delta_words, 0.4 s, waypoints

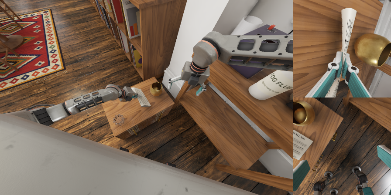R 207 475 292, 0 100 0, 96 0 -27, 144. L -60 706 381, 57 76 31, 66 -65 37, 1. Camera 1122, 0 89 46, 100 0 0

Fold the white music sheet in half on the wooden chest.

R right 0 open 1 L left 16 down 36 near 8 tipaway 5 tipright 8 close 1
